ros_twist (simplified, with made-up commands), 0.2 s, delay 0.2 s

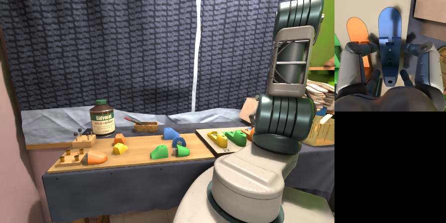R 6 -490 62, 0 1 -100, -100 8 0, 92, tips 0 -56 158, 56 0 158, 0 56 157, -56 0 157. Base. Camera 55 339 324, 51 -82 -25, -85 -53 1

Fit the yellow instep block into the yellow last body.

twist: {linear: {x: 0.035, y: 0.031, z: 0.126}, angular: {x: -0.02, y: 0.00, z: 0.22}}
gripper: {position: 0.081}
thumb: {thumb_x: 0.000, thumb_y: 0.006, thumb_z: 0.000}
index: {index_x: -0.005, index_y: 0.000, index_z: 0.000}
middle: {middle_x: 0.000, middle_y: -0.005, middle_z: 0.000}
ring: {ring_x: 0.000, ring_y: 0.000, ring_z: 0.000}
cmd_vel: {linear: {x: 0.000, y: 0.000}, angular: {z: 0.00}}
